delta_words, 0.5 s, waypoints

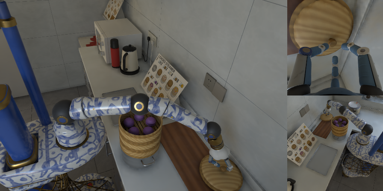R 418 867 570, 44 90 -6, 89 -44 -11, 40, tips 0 -28 147, 24 14 147, -24 14 147. Base. Camera 968, 2 62 79, 100 -3 0

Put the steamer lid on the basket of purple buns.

R right 6 down 34 near 1 tipaway 0 open 1t500500500i501500501m500500500 B500500500
